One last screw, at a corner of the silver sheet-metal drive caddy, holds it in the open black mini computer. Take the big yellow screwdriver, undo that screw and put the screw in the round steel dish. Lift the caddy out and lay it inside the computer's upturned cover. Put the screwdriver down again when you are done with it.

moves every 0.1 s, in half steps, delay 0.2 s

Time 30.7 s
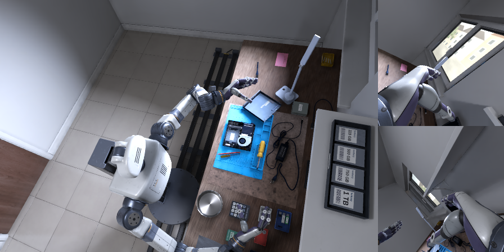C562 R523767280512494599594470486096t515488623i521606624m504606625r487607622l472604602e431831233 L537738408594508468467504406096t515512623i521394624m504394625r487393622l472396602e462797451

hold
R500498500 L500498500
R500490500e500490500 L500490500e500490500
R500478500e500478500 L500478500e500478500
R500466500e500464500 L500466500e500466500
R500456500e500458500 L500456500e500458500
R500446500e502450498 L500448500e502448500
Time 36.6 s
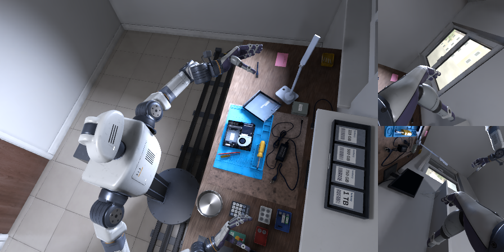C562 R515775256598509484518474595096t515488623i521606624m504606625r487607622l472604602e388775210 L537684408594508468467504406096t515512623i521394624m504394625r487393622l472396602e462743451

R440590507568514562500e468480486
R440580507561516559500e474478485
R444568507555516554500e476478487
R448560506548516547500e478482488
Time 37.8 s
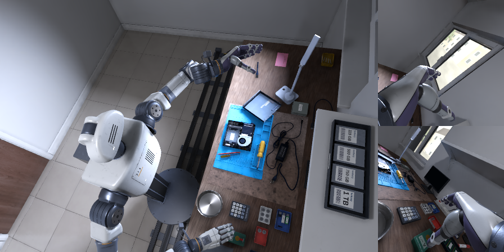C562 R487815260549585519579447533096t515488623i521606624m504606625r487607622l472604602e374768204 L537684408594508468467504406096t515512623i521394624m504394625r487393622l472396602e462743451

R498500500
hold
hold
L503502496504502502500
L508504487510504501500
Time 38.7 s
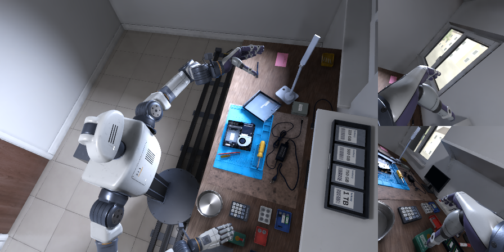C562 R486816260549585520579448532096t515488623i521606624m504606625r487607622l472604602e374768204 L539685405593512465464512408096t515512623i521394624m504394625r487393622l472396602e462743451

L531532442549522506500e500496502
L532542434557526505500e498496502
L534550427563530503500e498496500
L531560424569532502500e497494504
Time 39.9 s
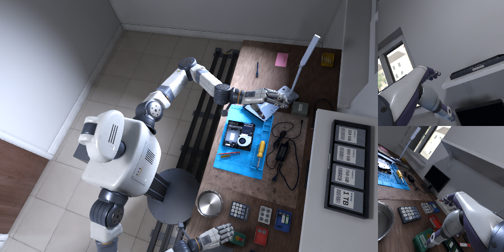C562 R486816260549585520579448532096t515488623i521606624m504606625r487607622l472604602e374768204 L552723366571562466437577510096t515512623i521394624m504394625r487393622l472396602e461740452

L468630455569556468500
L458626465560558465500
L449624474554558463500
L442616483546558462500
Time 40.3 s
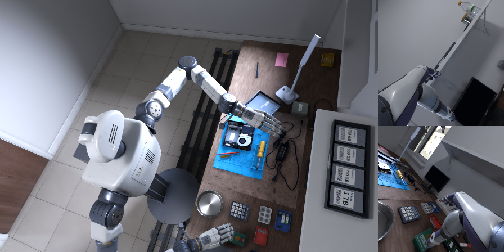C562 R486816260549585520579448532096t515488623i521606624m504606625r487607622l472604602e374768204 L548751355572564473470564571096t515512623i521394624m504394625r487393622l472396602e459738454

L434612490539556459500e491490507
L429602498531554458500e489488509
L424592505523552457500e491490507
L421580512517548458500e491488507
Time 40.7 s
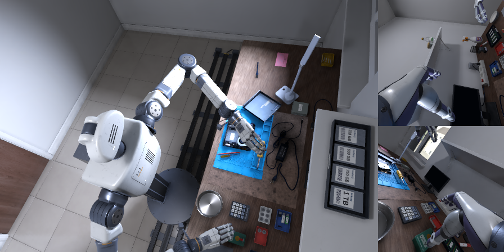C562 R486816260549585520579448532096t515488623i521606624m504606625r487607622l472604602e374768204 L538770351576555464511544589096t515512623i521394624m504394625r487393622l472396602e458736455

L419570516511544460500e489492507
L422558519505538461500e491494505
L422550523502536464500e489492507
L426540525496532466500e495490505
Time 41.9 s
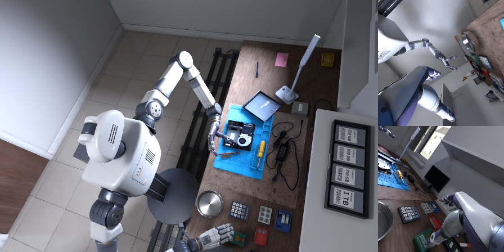C562 R486816260549585520579448532096t515488623i521606624m504606625r487607622l472604602e374768204 L497796361563505422578503563096t515512623i521394624m504394625r487393622l472396602e452732459

L492500503
hold
hold
L500500500
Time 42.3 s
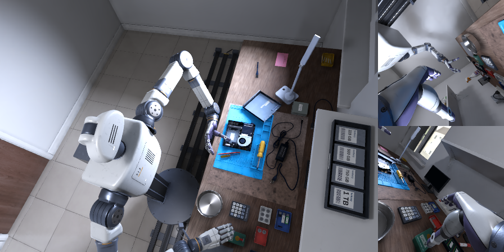C562 R486816260548585520579448532096t515488623i521606624m504606625r487607622l472604602e374768204 L493796363560500420580500560096t515512623i521394624m504394625r487393622l472396602e452731459

hold
B500501500
B500507500
B500520500
B501534499
B501547499
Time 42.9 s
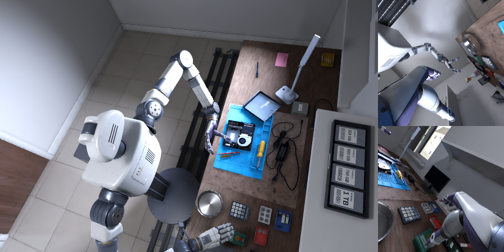C562 R487816262549585520579447532096t515488623i521606624m504606625r487607622l472604602e375768208 L494796365560500420580499560096t515512623i521394624m504394625r487393622l472396602e453731462

B500555499
B500561499
B501561499
B501558499
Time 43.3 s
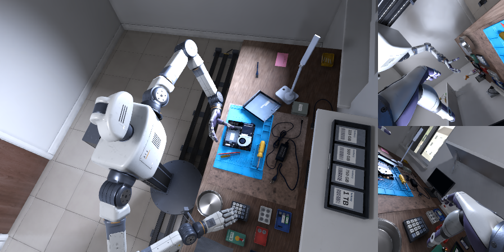C562 R493816281549585519579448532096t515488623i521606624m504606625r487607622l472604602e380768222 L501796384560500420580500560096t515512623i521394624m504394625r487393622l472396602e459731477

B500552499
B500542499
B501529500
B500515500
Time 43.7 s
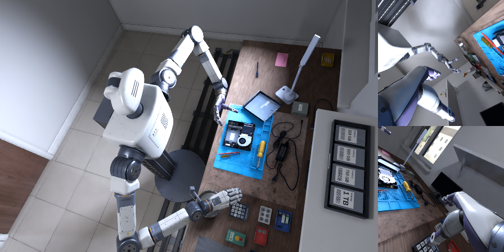C562 R501816304548585519579448532096t515488623i521606624m504606625r487607622l472604602e387768246 L509796407560500420580500560096t515512623i521394624m504394625r487393622l472396602e467731500

hold
L497498492
hold
hold
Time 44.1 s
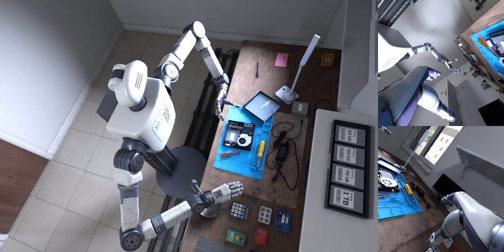C562 R503815309549585519579448532096t515488623i521606624m504606625r487607622l472604602e390768254 L510796413560500420580500560096t515512623i521394624m504394625r487393622l472396602e470731508

hold
hold
hold
R500500498
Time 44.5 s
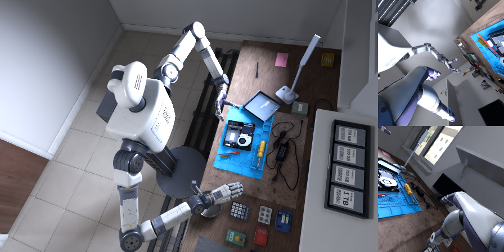C562 R503816309549585519579448532096t515488623i521606624m504606625r487607622l472604602e390768254 L510796412560500420580500560096t515512623i521394624m504394625r487393622l472396602e470731508

hold
hold
hold
hold
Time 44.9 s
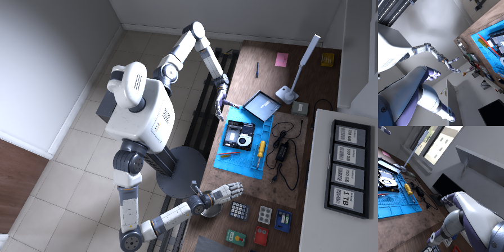C562 R503816308549585519579448532096t515488623i521606624m504606625r487607622l472604602e390768254 L510796412560500420580500560096t515512623i521394624m504394625r487393622l472396602e470731508

Ri501500500r500489501l500498501
Ri502500500m501500500r500458494l502476507
Ri502500500m502500500r502437467l506446496
Rm502500500r503451448l507440468
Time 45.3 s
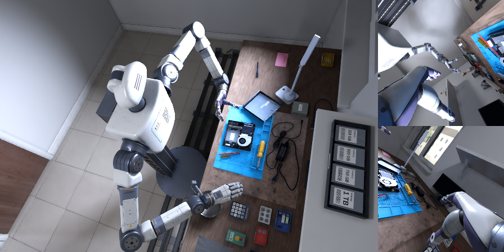C562 R503815309549585519579448532096t515488623i522605624m504606625r487598622l472602604e390768254 L510796412560500420580500560096t515512623i521394624m504394625r487393622l472396602e470731508

Rl505463455
Rl501490466
Rl500500486
Rt500501500i500499500m500499500r500501495l500501494
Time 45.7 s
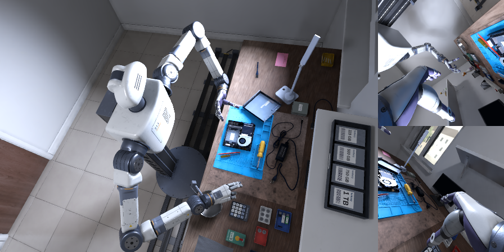C562 R503815309549585519579448532096t515488623i523606624m506606625r490540571l479538566e390768254 L510796412560500420580500560096t515512623i521394624m504394625r487393622l472396602e470731508

R507504511498500502500t500512501i500485501m500488500
R518508530497502508500
R535518554496506515500t500514501i501488500m500488500r500500499
R550524576495508521500t500512500i501489500m500488500
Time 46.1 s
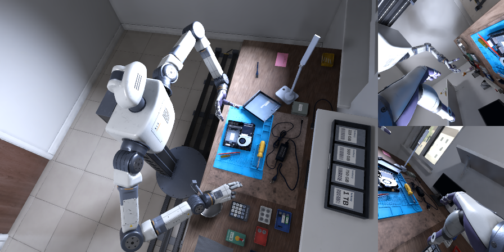C562 R504816311547586518580450532082t515497624i523593625m506597625r490541566l479539560e392769255 L510796412560500420580500560096t515512623i521394624m504394625r487393622l472396602e470731508

R558530591493508523500t500513500i500488500m500488500
R561530597491508525500t500513500i500488500m500488500
R558530595491508525500t500505500i500495500m500490500
R558530595491508525500t500503500i500497500m500495500
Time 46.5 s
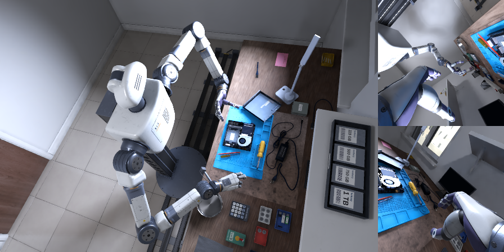C562 R514822327534593512589464529053t515513624i524579625m506582625r490540566l479539560e409782265 L510796412560500420580500560096t515512623i521394624m504394625r487393622l472396602e470731508

R560530593491508525500t500502500m500497500e606532589
R560530593493508525500t500503500e605520594
R553526584493508521500t500507499i500495499m500495499r500500499l500500499e590512587
R541522567494506517500t500501500i500499500m500499500r500499500l501500500
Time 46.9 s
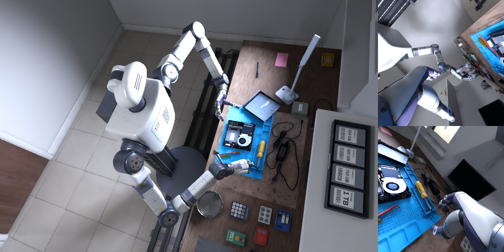C562 R525828345518598506595482526045t515517625i524576625m506576625r490540566l479539560e430789283 L510796412560500420580500560096t515512623i521394624m504394625r487393622l472396602e470731508

R525512541r500499500
R510504517499502504500t500498500r500500501
Ri500501500
R500500498500500500500
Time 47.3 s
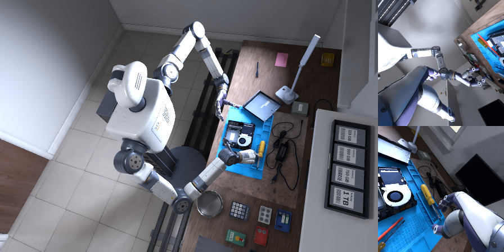C562 R531832355510600502597490524042t515518624i524575625m506575625r490540566l479539560e440789294 L510796412560500420580500560096t515512623i521394624m504394625r487393622l472396602e470731508

hold
R502502500500502500500
R510508503500508502500
R521514507500516502500
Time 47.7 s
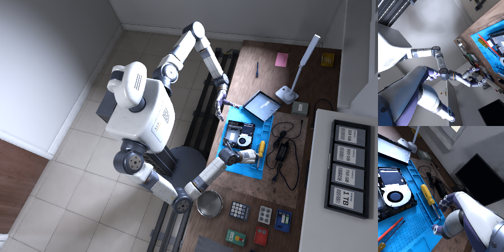C562 R531832355509600502597490523042t515518624i524575625m506575625r490540567l479539560e440789294 L510796412560500420580500560096t515512623i521394624m504394625r487393622l472396602e470731508

R534520514501528504500
R543524519501536506500
R547528520501540506500
R547528520499540506500
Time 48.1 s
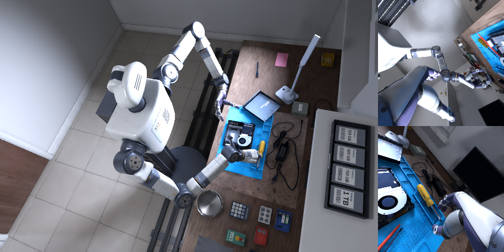C562 R537835357507600502600493507042t515518624i524575625m506575625r490540567l479539560e443791303 L510796412560500420580500560096t515512623i521394624m504394625r487393622l472396602e470731508

R547528520499540506500r500500499e549478570
R545526521501538506500e556466559
R540522513501532504500e550464548
R527516509501522504500e535472538
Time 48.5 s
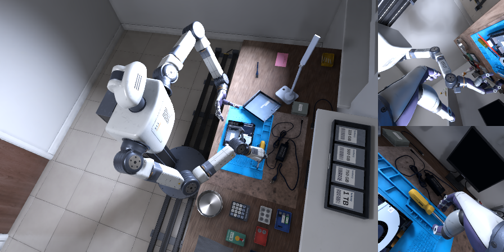C562 R545840361503600500598498483042t515518624i524575625m506575625r490540566l479539560e449789315 L510796412560500420580500560096t515512623i521394624m504394625r487393622l472396602e470731508

R515508504498512502500e519484522
hold
hold
hold
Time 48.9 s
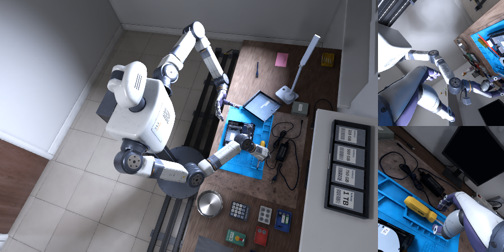C562 R549843362500600500595500470042t515518624i524575625m506575625r490540566l479539560e457783322 L510796412560500420580500560096t515512623i521394624m504394625r487393622l472396602e470731508

hold
L500496500
R500502502e499488504 L500488500e500488500
Re499478508 L500478500e500478500
Re499470510 L500472500e502472500
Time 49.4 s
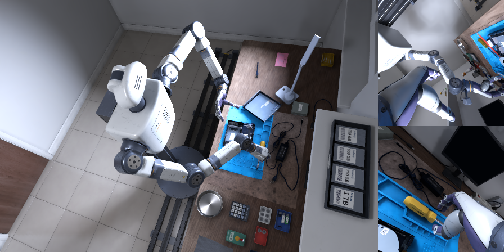C562 R549843362500600500595500470042t515518624i524575625m506575625r490540566l479539560e457783323 L510796412560500420580500560096t515512623i521394624m504394625r487393622l472396602e469731508

R498500500e499472508 L500474500e502472500
R500498500e499476506 L500478500e502478500
Re499488504
hold
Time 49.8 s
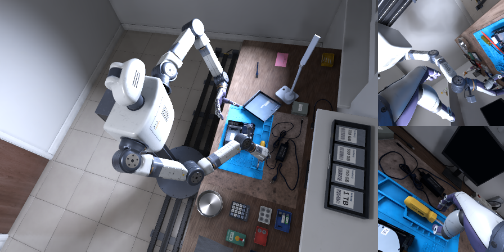C562 R549843362500600500595500470042t515518624i524575625m506575625r490540566l479539560e457779324 L510791412560500420580500560096t515512623i521394624m504394625r487393622l472396602e470726508

R500500500
hold
hold
R498500502499502492500t500502500i500499500m500499500
R497500506496502484500t501510499i499495500m500495499r500500498l500501498e493504493
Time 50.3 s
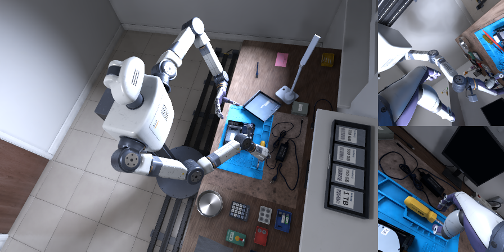C562 R549843362500600500595500470042t515518624i524575625m506575625r490540566l479539560e457777325 L510790412560500420580500560096t515512623i521394624m504394625r487393622l472396602e470725508

R496502513491504475500t500504500i500498500m500498500r499500500l500500499e493504491
R498504514490504471500t501512498i499493499m500494498r500501498l500500498e497502494
R498520512493502477500t499496501i500501500m500502500r500500501l500500501e500500502
R501532506496500486500e507494509
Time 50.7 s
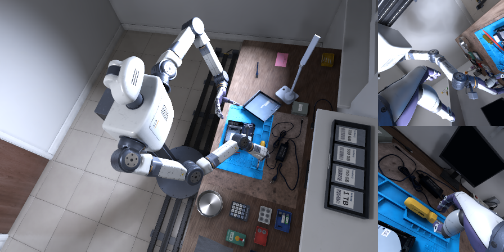C562 R549843363510599497594490468033t516524624i523572625m506572625r490540565l479539558e456778324 L510789412560500420580500560096t515512623i521394624m504394625r487393622l472396602e470725508

R502534502e512490513
R502524500e509492511
R502516500e509492507
R500512500e507494505
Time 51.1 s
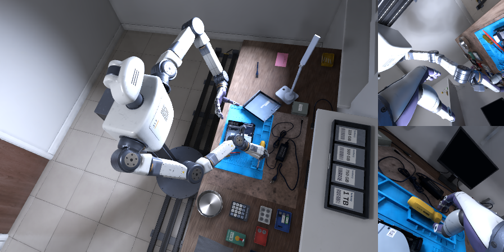C562 R550848365521598493592478468037t515521625i523573625m506573625r490540566l479539559e457777325 L510790412560500420580500560096t515512623i521394624m504394625r487393622l472396602e470725508

Re504496503
hold
Rt500496500
hold
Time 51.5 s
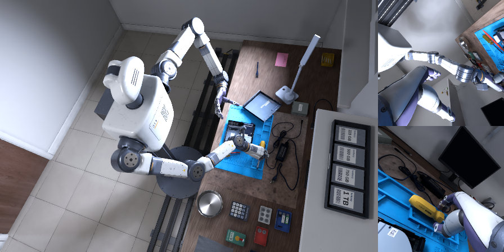C562 R550850365521598493592478468035t515523624i523573625m506574625r490540566l479539559e458776326 L510789412560500420580500560096t515512623i521394624m504394625r487393622l472396602e470725508

Rt501495500
Rt500503500i500495500m500496500
hold
Ri500495500m500496500
R500502500t500502500i500495500m500496500
Rt500503500i500501500m500496500
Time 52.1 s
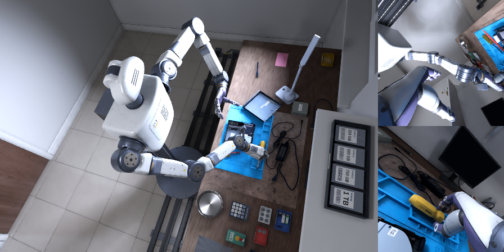C562 R550851365521598493592478468029t515525624i523569625m506570625r490540566l479539559e458776326 L510790412560500420580500560096t515512623i521394624m504394625r487393622l472396602e470725508

Rt500498500m500496500
Rt501504499i500496499m500499499
Rt502515496i499490498m500494498r500501498l500500498
Rt503526492i499486496m500490496r500500497
